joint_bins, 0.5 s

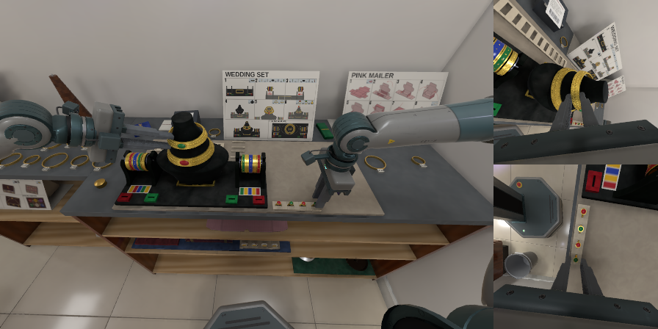R joints 104 57 -112 136 -92 78 -5, 429 -269 57, 0 0 -100, 99 -13 0, 24. L joints 85 69 -79 128 -89 39 -88, 569 174 222, 44 -71 -55, 29 -47 84, 20. Torso joints 674. Base. Head -6 46. Camera 135 -8 550, 69 -8 -72, -11 -99 0

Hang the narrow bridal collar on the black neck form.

121 127 126 127 120 125 130 47 123 129 126 129 122 123 128 21 128 128 128 128 128 128
